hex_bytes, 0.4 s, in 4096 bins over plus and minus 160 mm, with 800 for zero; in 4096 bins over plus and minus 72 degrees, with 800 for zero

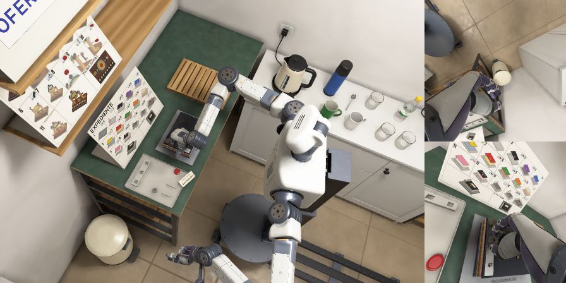R -18 1612 799, -2 100 4, -74 -4 67, 16, tips 16 31 124, 24 61 125, 7 64 125, -10 43 56, -22 42 51. L -22 1544 250, -93 31 19, -31 -95 4, 10, tips 15 -34 124, 24 -59 125, 7 -60 125, -10 -40 66, -21 -39 59. Camera 1703, 9 89 45, 100 -10 0

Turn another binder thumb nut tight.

80C7FB8028217D4C4FFBC7FF7CF81680382080C7FE82A8148008008008008008008028007FF800800800E5E800800800800800800800800800800800800800800800
